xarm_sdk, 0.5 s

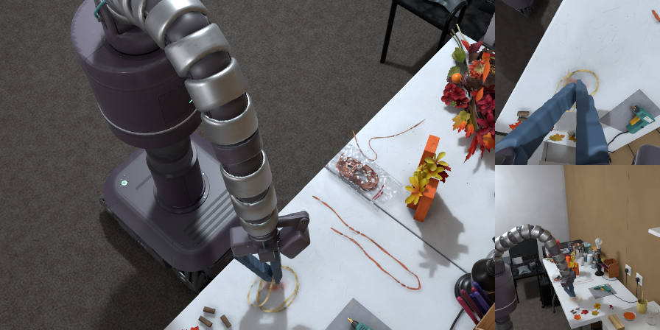R 595 -164 27, 21 -6 -98, 66 75 10, 0. Camera 958 -532 1472, -37 33 -87, 73 68 -5
arm.set_servo_cartesian([595.2, -163.6, 26.6, 174.4, 11.0, 137.8])
arm.set_gripper_position(0)

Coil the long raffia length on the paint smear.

arm.set_servo_cartesian([592.6, -160.8, 21.5, 174.6, 11.0, 139.0])
